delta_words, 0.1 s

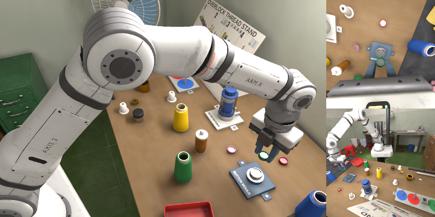R 256 565 405, -1 100 1, 62 1 -78, 27. Camera 701, -2 69 72, 100 4 0

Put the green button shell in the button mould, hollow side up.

R down 42 near 1 tipaway 0 close 4
